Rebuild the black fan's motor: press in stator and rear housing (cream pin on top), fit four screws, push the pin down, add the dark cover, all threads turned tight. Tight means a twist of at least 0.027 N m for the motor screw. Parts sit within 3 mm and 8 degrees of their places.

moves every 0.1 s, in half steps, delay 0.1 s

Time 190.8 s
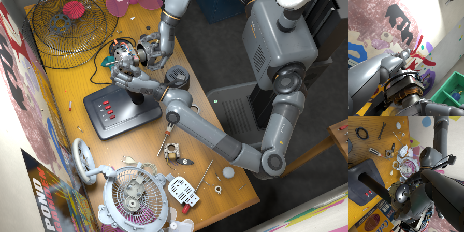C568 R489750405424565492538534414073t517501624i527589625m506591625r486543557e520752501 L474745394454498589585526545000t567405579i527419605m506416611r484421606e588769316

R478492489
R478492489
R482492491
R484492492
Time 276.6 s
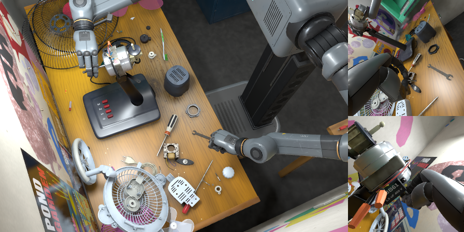C568 R446751386503577436518437424000t516544622i524551625m506548623r486543556e511733476 L551804346470595490572515432000t517462607i524450609m506455565r487458558e647707316

L426432565476542528500
L432436554476544528500
L442444542477542523500
L447448533478542521500
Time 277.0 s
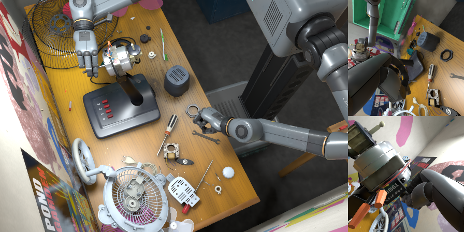C568 R446751386503577436518437424000t516544622i524551625m506548623r486543556e511733476 L535790359449585488544513411000t517462607i524450609m506455565r487458558e635705312

L451452526478542521500
L457456521479540520500
L458456519479542520500i500504498e449472492
L456452518476550520500e448476494
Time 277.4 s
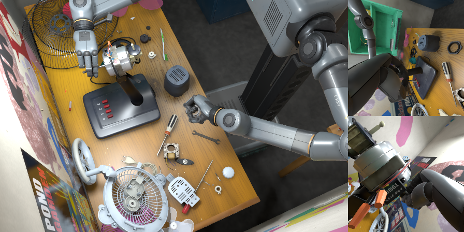C568 R446751386503577436518437424000t516544622i524551625m506548623r486543556e511733476 L524780365433574493513502401000t517462607i524450609m506455565r487458558e624698310

L454450514471556520500e447482496
L456450511471560520500e447488498
L457454509472560518500
L458454507472560518500
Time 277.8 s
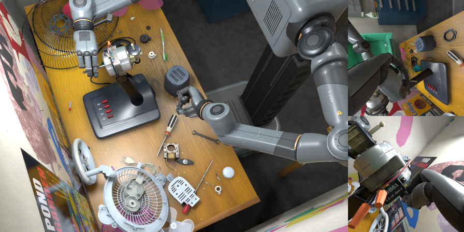C568 R446751386503577436518437424000t516544622i524551625m506548623r486543556e511733476 L515770368423563510473481406000t517462607i524450609m506455565r487458558e613695309

L459454506472560518500
L462456505475562518500
L462458505476562516500
L463458503475562515500
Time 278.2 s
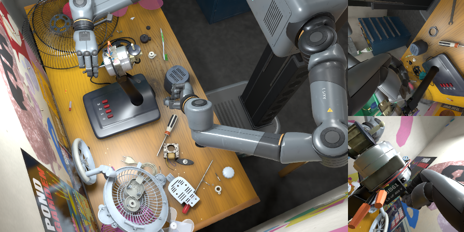C568 R446751386503577436518437424000t516544622i524551625m506548623r486543556e511733476 L506760370424556534439459432000t517462607i524450609m506455565r487458558e601695310

L463458503475562515500
L462458505476562516500
L463458508477562514500
L464458509477562514500e427480528
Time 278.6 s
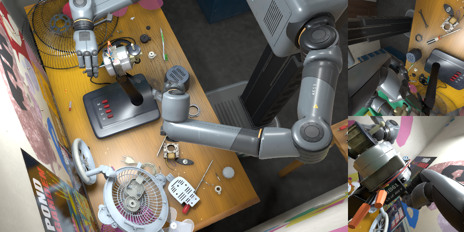C568 R446751386503577436518437424000t516544622i524551625m506548623r486543556e511733476 L498751371439556557423442474000t517462607i524450609m506455565r487458558e586694314

L462458512476562516500
L461458514476562516500
L461458518478562517500
L458456523479562520500
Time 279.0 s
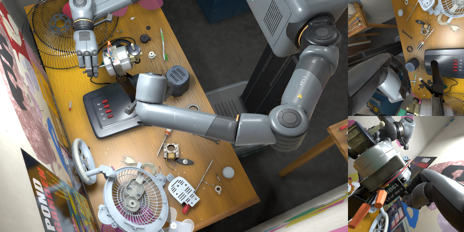C568 R446751386503577436518437424000t516544622i524551625m506548623r486543556e511733476 L491742374463561571429433521000t517462607i524450609m506455565r487458558e572690321

L459462529479556520500
L466478533482544517500
L474498536490528513500
L481518535496512507500
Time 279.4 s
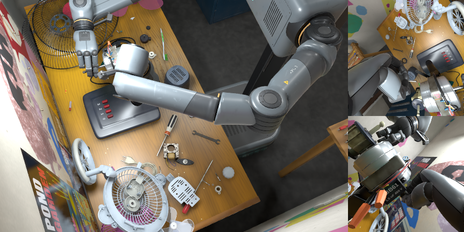C568 R446751386503577436518437424000t516544622i524551625m506548623r486543556e511733476 L483737380483566573452430553000t517462607i524450609m506455565r487458558e562686330

L485526533
L485522524
L489514514
hold
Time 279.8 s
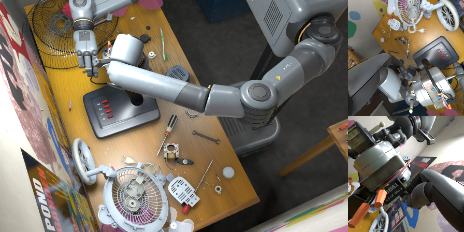C568 R446751386503577436518437424000t516544622i524551625m506548623r486543556e511733476 L480741386484567573455429555000t517462607i524450609m506455565r487458558e558688333

hold
hold
hold
L496498502499500502500
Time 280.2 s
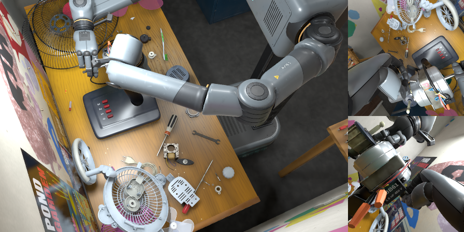C568 R446751386503577436518437424000t516544622i524551625m506548623r486543556e511733476 L480741387483567573455429555000t517462607i524450609m506455565r487458558e558688333

L493498503
L492498502
L493498500
L495498501
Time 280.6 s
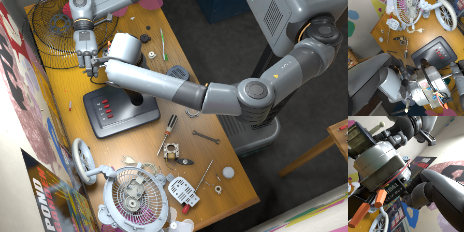C568 R446751386503577436518437424000t516544622i524551625m506548623r486543556e511733476 L478741387483567572456429555000t517462607i524450609m506455565r487458558e557688334

L496498502
L496496502500496496500
L496496502502490489500
L499494506503482480500
